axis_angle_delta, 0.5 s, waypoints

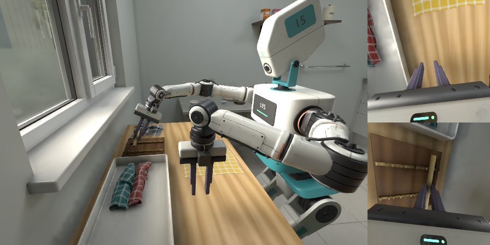R 730 -138 70, 46 0 -89, 89 1 46, 14. L 474 303 76, 1 -9 -100, -100 -1 -1, 32. Base. Camera 561 803 485, -7 -94 -34, -100 8 -1

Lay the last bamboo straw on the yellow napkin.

right position: -18.6 4.1 1.2; rotation: -0.02 1.00 0.01 14.9; gripper: 1.1
left position: 0.0 0.0 0.0
base: 0.0 0.0 0.0
